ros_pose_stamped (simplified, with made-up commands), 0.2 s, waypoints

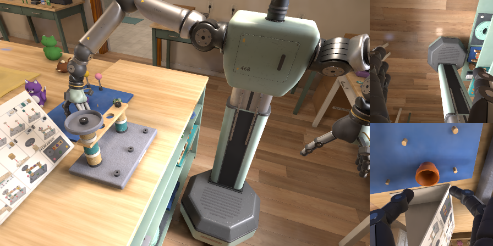R 349 -747 932, 35 -3 -94, 9 100 0, 54, tips 0 -37 145, 23 98 133, 0 35 147, -23 102 129. L 415 251 1151, 0 0 -100, 0 -100 0, 126, tips 0 76 145, 23 -74 147, 0 -74 147, -23 -74 147. Base. Camera 980 -34 1611, -75 -22 -63, -33 94 7
right_pose: {position: {x: 0.3489, y: -0.7471, z: 0.9320}, orientation: {x: 0.046, y: 0.983, z: -0.009, w: 0.178}}
right_gripper: {position: 0.0542}
right_thumb: {thumb_x: 0.0000, thumb_y: -0.0367, thumb_z: 0.1447}
right_index: {index_x: 0.0230, index_y: 0.0982, index_z: 0.1330}
right_middle: {middle_x: 0.0000, middle_y: 0.0352, middle_z: 0.1467}
right_ring: {ring_x: -0.0230, ring_y: 0.1021, ring_z: 0.1294}
left_pose: {position: {x: 0.4149, y: 0.2507, z: 1.1505}, orientation: {x: -1.000, y: 0.000, z: 0.001, w: 0.000}}
left_gripper: {position: 0.1261}
left_thumb: {thumb_x: 0.0000, thumb_y: 0.0757, thumb_z: 0.1449}
left_index: {index_x: 0.0230, index_y: -0.0740, index_z: 0.1466}
left_middle: {middle_x: 0.0000, middle_y: -0.0740, middle_z: 0.1466}
left_ring: {ring_x: -0.0230, ring_y: -0.0740, ring_z: 0.1466}
base: {forward: 0.0000, left: 0.0000, turn_left: 0.000}

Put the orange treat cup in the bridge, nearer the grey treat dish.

right_pose: {position: {x: 0.3506, y: -0.7517, z: 0.9017}, orientation: {x: 0.049, y: 0.983, z: -0.009, w: 0.178}}
right_gripper: {position: 0.0556}
right_thumb: {thumb_x: 0.0000, thumb_y: -0.0370, thumb_z: 0.1448}
right_index: {index_x: 0.0230, index_y: 0.1018, index_z: 0.1295}
right_middle: {middle_x: 0.0000, middle_y: 0.0355, middle_z: 0.1468}
right_ring: {ring_x: -0.0230, ring_y: 0.1022, ring_z: 0.1293}
left_pose: {position: {x: 0.4152, y: 0.2502, z: 1.1501}, orientation: {x: -1.000, y: 0.000, z: 0.001, w: 0.000}}
base: {forward: 0.0000, left: 0.0000, turn_left: -0.001}
